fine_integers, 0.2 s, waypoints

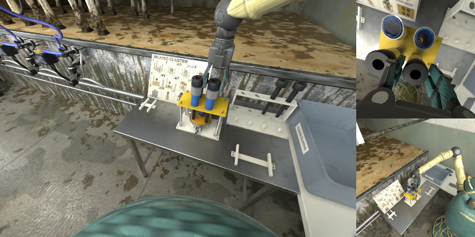R 646 -95 320, 0 0 -100, -26 -97 0, 59. Camera 131 7 623, 70 7 -71, 10 -100 0
64570,-9478,31994,31141,-4118,21,5901

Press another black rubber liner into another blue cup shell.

64579,-9443,32580,31139,-4119,23,5905
